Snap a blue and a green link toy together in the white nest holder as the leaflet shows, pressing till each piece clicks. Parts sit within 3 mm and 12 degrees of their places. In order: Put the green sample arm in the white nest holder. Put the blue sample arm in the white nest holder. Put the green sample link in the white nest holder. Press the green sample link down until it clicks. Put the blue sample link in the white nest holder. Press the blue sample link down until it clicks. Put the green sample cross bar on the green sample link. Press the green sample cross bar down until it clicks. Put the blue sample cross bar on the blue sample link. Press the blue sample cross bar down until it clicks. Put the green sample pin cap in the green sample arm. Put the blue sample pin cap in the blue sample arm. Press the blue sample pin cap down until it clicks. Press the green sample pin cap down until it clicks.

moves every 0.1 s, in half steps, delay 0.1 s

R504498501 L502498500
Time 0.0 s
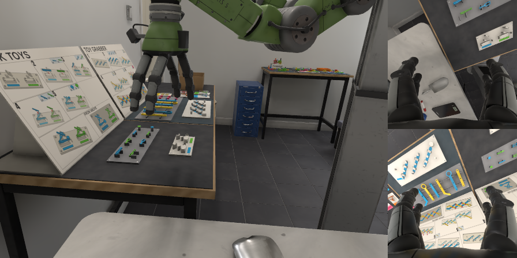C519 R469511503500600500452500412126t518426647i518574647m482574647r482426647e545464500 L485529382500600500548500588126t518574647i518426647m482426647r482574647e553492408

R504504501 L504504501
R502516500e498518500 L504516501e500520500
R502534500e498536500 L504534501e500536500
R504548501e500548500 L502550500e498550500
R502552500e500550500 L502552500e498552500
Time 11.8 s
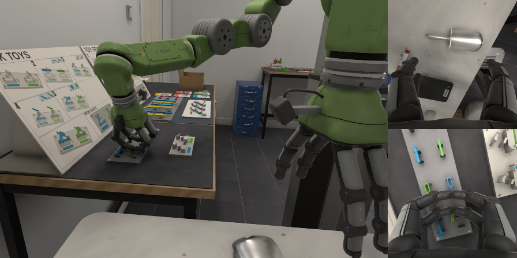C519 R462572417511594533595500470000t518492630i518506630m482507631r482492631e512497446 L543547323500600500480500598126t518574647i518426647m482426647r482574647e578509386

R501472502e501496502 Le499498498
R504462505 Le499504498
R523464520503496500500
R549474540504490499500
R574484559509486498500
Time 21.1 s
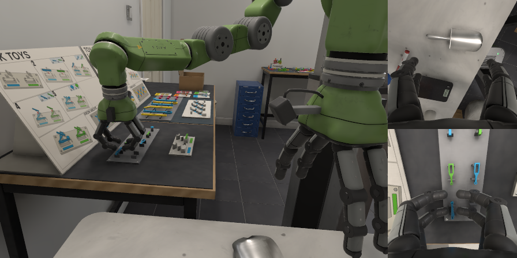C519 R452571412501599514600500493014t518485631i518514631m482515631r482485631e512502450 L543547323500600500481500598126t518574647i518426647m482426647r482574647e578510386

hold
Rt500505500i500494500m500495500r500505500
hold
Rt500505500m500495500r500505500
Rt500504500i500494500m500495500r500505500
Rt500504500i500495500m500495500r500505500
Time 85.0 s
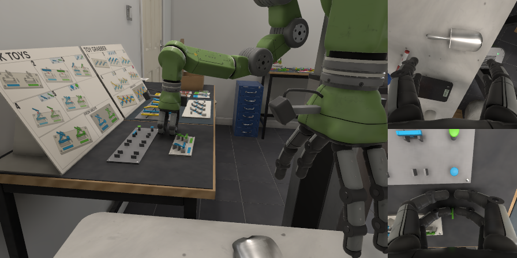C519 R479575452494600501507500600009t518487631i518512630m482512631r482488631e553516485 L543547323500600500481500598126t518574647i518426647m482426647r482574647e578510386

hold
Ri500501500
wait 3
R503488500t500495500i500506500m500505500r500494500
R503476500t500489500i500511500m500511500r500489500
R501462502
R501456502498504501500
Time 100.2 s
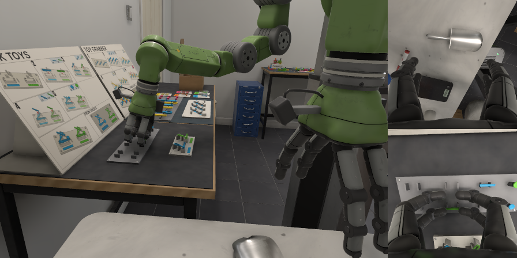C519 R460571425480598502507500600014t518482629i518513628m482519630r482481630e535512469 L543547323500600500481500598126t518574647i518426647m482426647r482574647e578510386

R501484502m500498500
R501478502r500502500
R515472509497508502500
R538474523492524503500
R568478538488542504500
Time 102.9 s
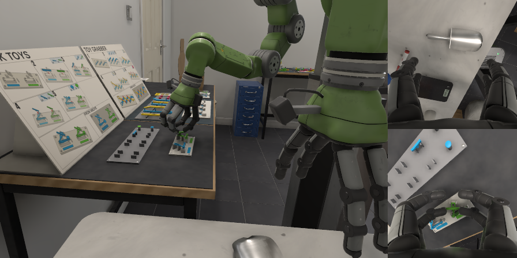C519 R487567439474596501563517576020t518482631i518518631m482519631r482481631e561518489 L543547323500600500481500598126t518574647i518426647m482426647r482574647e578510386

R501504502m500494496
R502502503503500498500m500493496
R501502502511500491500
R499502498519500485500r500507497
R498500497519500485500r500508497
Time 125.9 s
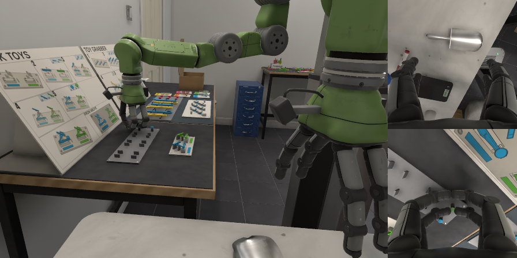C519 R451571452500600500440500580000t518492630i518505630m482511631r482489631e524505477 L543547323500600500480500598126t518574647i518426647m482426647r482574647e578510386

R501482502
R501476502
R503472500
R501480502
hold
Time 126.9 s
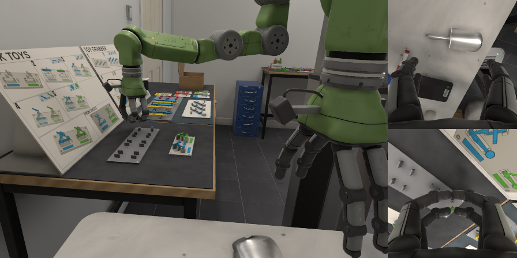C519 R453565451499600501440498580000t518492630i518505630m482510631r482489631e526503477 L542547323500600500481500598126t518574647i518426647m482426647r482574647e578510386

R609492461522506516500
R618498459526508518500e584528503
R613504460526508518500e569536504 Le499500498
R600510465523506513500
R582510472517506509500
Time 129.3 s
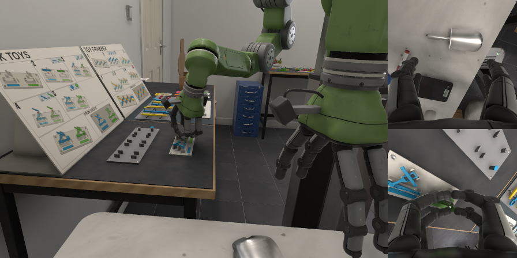C519 R492569438481593531451464579000t518492630i518505630m482510631r482489631e553512478 L543547323500600500480500598126t518574647i518426647m482426647r482574647e578510386

R498500507472500484500
R499500508471500485500
hold
R502500503492500496500
hold
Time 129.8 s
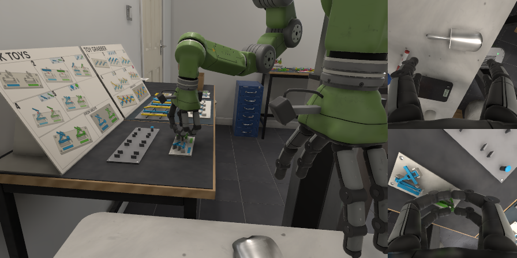C519 R492569438492599510448487584000t518492630i518505630m482510631r482489631e554513483 L543547323500600500480500598126t518574647i518426647m482426647r482574647e578510386

R501498502
hold
hold
R501500502
hold
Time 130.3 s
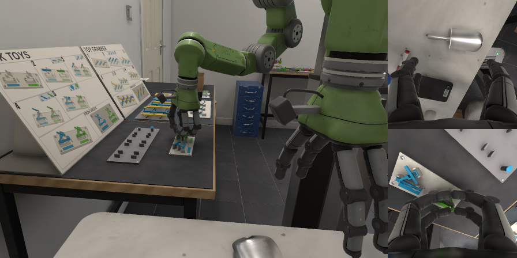C519 R492569438493599510448488584000t518492630i518505630m482510631r482489631e554513483 L543547323500600500481500598126t518574647i518426647m482426647r482574647e578510386

hold
hold
Rt500500499i500499499m500497498r500503498
Rt500496500i500504500m500501499r500499499
Rt500492501i500510501m500505500r500495500
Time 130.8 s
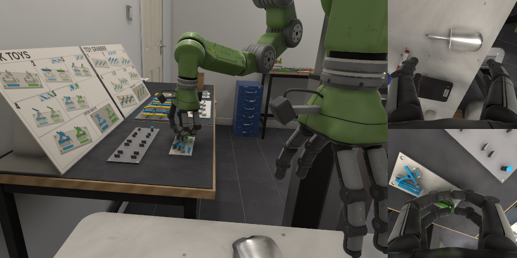C519 R492569438493599510448488584000t518492630i518506630m482510631r482490630e554513483 L543547323500600500481500598126t518574647i518426647m482426647r482574647e578510386

Rt500492501i500511501m500506500r500494500
hold
Rm500503500
hold
hold
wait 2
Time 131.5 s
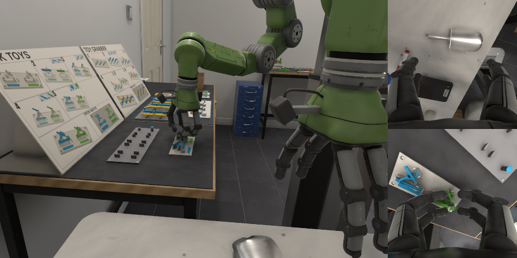C519 R492569438493599510448488584018t518483631i518517631m482517631r482484630e554513483 L543547323500600500480500598126t518574647i518426647m482426647r482574647e578510386

R501492502
R497486502
R480484510499498498500
R462486519496496498500
R439488530495494496500
R426490535494494495500
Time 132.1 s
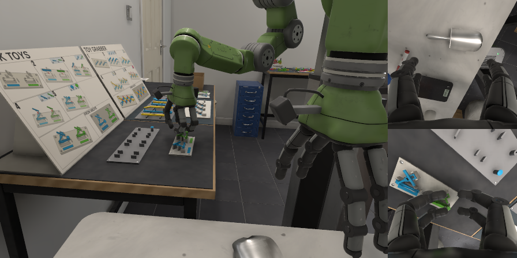C519 R488566440493599508446489584018t518483631i518517631m482517631r482484630e552512482 L543547323500600500481500598126t518574647i518426647m482426647r482574647e578510386

R418492538492494493500
R420494537494494495500
R430498534495494496500
R445500527495494496500
R462502519496496498500
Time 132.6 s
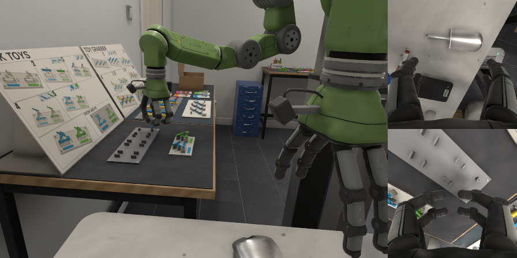C519 R468565448499600502442497581018t518483631i518517631m482517631r482484630e539509479 L542547323500600500481500598126t518574647i518426647m482426647r482574647e578510386

R474502512497498500500
hold
R498498504
hold
hold
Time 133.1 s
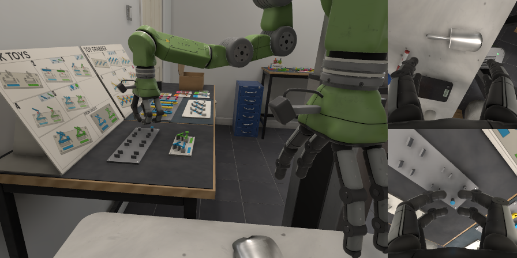C519 R462566451500600500440500580018t518483631i518517631m482517631r482484630e534509479 L543547323500600500481500598126t518574647i518426647m482426647r482574647e578510386

hold
hold
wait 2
R503512500
R502524499
R500526500
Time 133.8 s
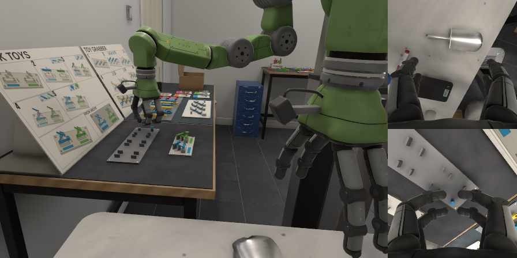C519 R462567451500600500440500580018t518483631i518517631m482517631r482484630e534509479 L543547323500600500481500598126t518574647i518426647m482426647r482574647e578510386

R500520503
R501514502
R503508500
hold
R501500502
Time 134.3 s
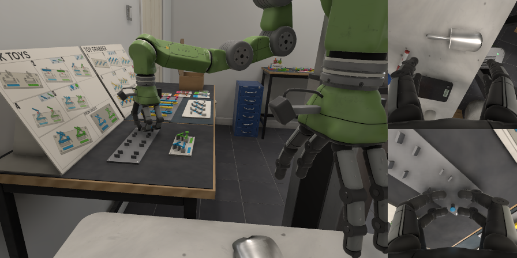C519 R462572451500600500440500580018t518483631i518517631m482517631r482484630e534511479 L543547323500600500481500598126t518574647i518426647m482426647r482574647e578510386

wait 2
Rt500504500i500497500m500497500r500502500
Rt500506500i500495500m500495500r500505500
Rt500506500i500495500m500495500
Rt500504500i500495500m500495500r500505500
Rt500503500i500495500m500495500r500505500
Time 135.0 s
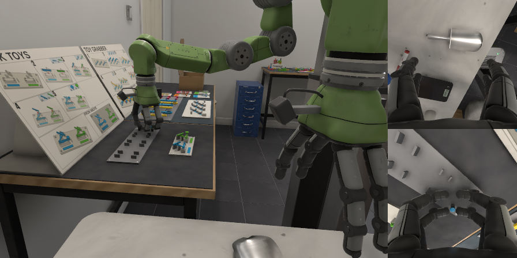C519 R462572451500600500440500580009t518488631i518513631m482513631r482487630e534511479 L543547323500600500481500598126t518574647i518426647m482426647r482574647e578510386

Rt500503500i500495500m500495500r500505500
Rt500503500i500495500m500500499r500499500
Rt500504500i500495500
Rt500499500i500499499m500498499r500502499
Rt500501498i500497497m500494498r500506498
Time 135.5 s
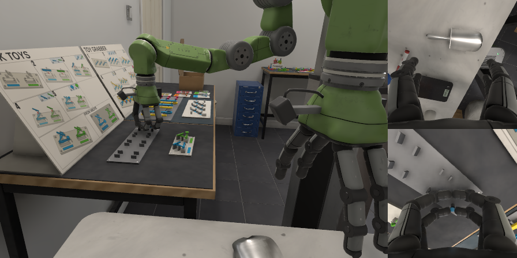C519 R462572451500600500440500580000t518493631i518507631m482511631r482489631e534511479 L543547323500600500480500598126t518574647i518426647m482426647r482574647e578510386

Rt500500498m500495498r500505498
Rt500502498i500496497m500493497r500507497
Rt500501499i500498499m500495498r500504498
Rt500501500
R501498502
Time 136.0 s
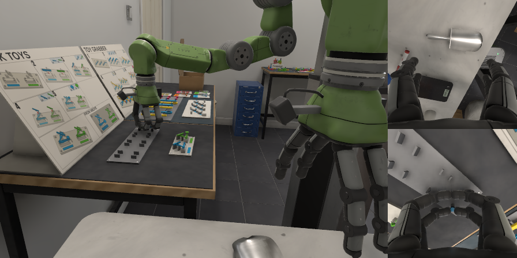C519 R462572451500600500440500580000t518492629i518505629m482510631r482489631e534511479 L543547323500600500481500598126t518574647i518426647m482426647r482574647e578510386

R501492502
R501486502
R503482500
R503476500
R501472502
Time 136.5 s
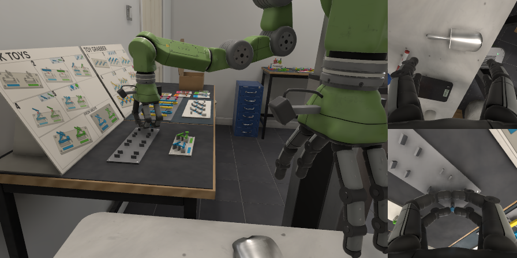C519 R462569451500600500440500580000t518492630i518506630m482510631r482489631e534510479 L543547323500600500481500598126t518574647i518426647m482426647r482574647e578510386

R501480502
Rm500496498
hold
R501500502
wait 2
R521492481504500505500
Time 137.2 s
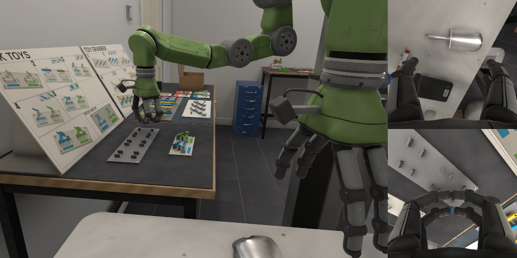C519 R462566451500600500440500580000t518492630i518506630m482510631r482489631e534509479 L543547323500600500481500598126t518574647i518426647m482426647r482574647e578510386

R542488457512502509500
R564488432518506514500
R576490418524506517500
R584496412526506518500
R580502415524506517500
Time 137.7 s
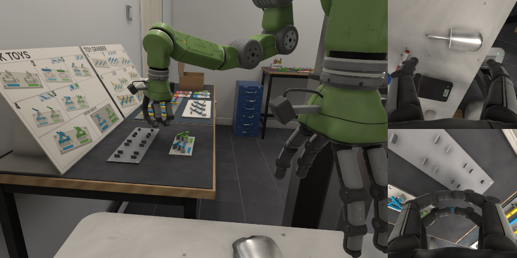C519 R473564439491599512443485581000t518492630i518506630m482510631r482489631e542510475 L543547323500600500480500598126t518574647i518426647m482426647r482574647e578510386

R571508425521506514500
R556510439516506511500
R542510457512504509500
R528510473506502505500
R514510489
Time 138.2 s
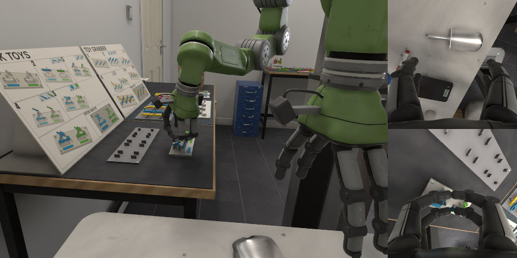C519 R489565421481593530450464579000t518492630i518506630m482510631r482489631e546509465 L543547323500600500481500598126t518574647i518426647m482426647r482574647e578510386

R506508498500500500500
hold
hold
hold
hold
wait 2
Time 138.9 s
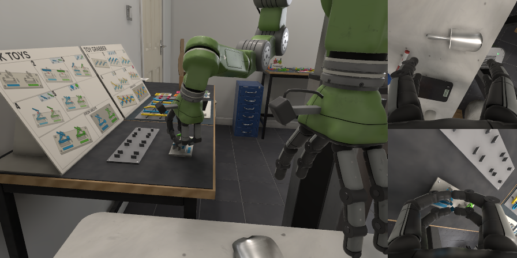C519 R491567420480593532451463579000t518492630i518506630m482510631r482489631e546510464 L543547323500600500481500598126t518574647i518426647m482426647r482574647e578510386

hold
R500504503
R500508503
R501506502
R501504502
R501502502499500498500
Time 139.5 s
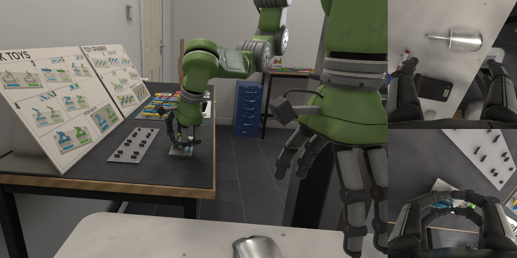C519 R490569420480593532451462579000t518492630i518506630m482510631r482489631e546511464 L543547323500600500481500598126t518574647i518426647m482426647r482574647e578510386

R502502503495502496500
R501500504485502491500
R499500506476500486500
R499498508472498484500
R499498508472498487500
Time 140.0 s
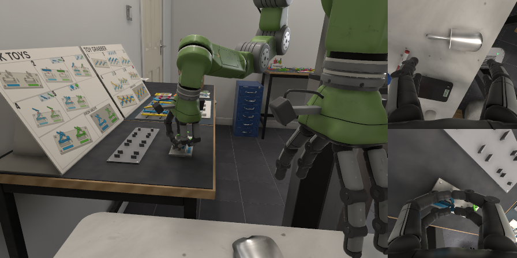C519 R491569420487597521449476582000t518492630i518506630m482510631r482489631e546512467 L543547323500600500481500598126t518574647i518426647m482426647r482574647e578510386

R499498506481500492500
hold
R501500502499500498500
hold
hold
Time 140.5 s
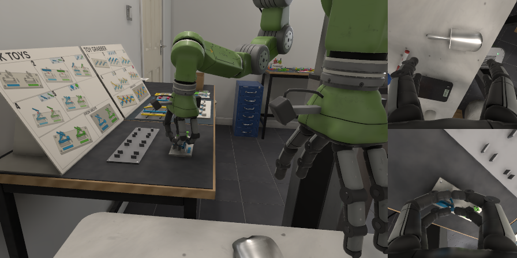C519 R490569420493599510447488584000t518492630i518506630m482510631r482489631e546513471 L543547323500600500480500598126t518574647i518426647m482426647r482574647e578510386

hold
Rt500500499i500500499m500497498
Rt500496500i500504500m500501499r500499499
Rt500492501i500509501m500505499r500495500
Rt500492501i500510501m500507500r500494500
hold
